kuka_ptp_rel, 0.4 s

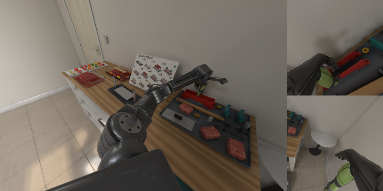R joints 155 72 -91 123 -68 107 -126, 282 -287 364, 0 0 -100, 100 0 0, 96, tips 15 -12 123, 21 106 124, 4 106 125, -13 107 122, -28 104 102. L joints 61 49 -34 72 38 -83 34, 609 477 94, 0 1 -100, -86 -50 0, 22, tips 15 -28 124, 24 -65 125, 6 -65 126, -10 -40 66, -22 -39 59. Torso joints 396. Base. Head 71 37. Camera 50 82 499, 26 75 -61, 94 -33 0

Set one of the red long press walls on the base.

L: PTP_REL {A1 -1.80, A2 0.15, A3 0.12, A4 0.04, A5 -0.05, A6 1.68, A7 0.22}
L: GRIP(19.8)
L: SET_thumb({thumb_x 0.0, thumb_y -3.5, thumb_z -0.3})
L: SET_index({index_x 0.0, index_y 2.4, index_z -0.7})
L: SET_middle({middle_x 0.0, middle_y 3.1, middle_z 0.0})
